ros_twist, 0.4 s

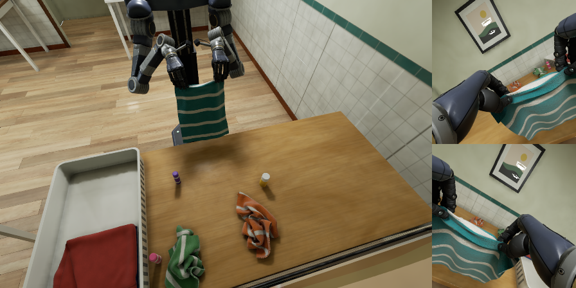R 455 -66 1164, 52 17 -84, 85 -1 53, 2, tips 14 36 125, 21 51 126, 3 56 127, -13 48 122, -27 49 109. L 456 89 1165, 52 -17 -84, -85 0 -53, 0, tips 23 -40 124, 22 -57 127, 6 -47 125, -13 -47 122, -28 -49 109. Base. Camera 1239 -121 1733, -58 15 -80, 26 97 -1

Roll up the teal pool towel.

right_twist: {linear: {x: 0.004, y: 0.000, z: -0.002}, angular: {x: 0.00, y: 0.00, z: 0.00}}
right_gripper: {position: 0.000}
right_thumb: {thumb_x: 0.000, thumb_y: 0.000, thumb_z: 0.000}
right_index: {index_x: 0.000, index_y: 0.000, index_z: 0.000}
right_middle: {middle_x: 0.000, middle_y: 0.000, middle_z: 0.000}
right_ring: {ring_x: 0.000, ring_y: 0.000, ring_z: 0.000}
right_little: {little_x: 0.000, little_y: 0.000, little_z: 0.000}
left_twist: {linear: {x: 0.004, y: 0.000, z: -0.001}, angular: {x: 0.00, y: 0.00, z: 0.00}}
left_gripper: {position: 0.000}
left_thumb: {thumb_x: 0.000, thumb_y: 0.000, thumb_z: 0.000}
left_index: {index_x: 0.000, index_y: 0.000, index_z: 0.000}
left_middle: {middle_x: 0.000, middle_y: 0.000, middle_z: 0.000}
left_ring: {ring_x: 0.000, ring_y: 0.000, ring_z: 0.000}
left_little: {little_x: 0.000, little_y: 0.000, little_z: 0.000}
cmd_vel: {linear: {x: 0.000, y: 0.000}, angular: {z: 0.000}}
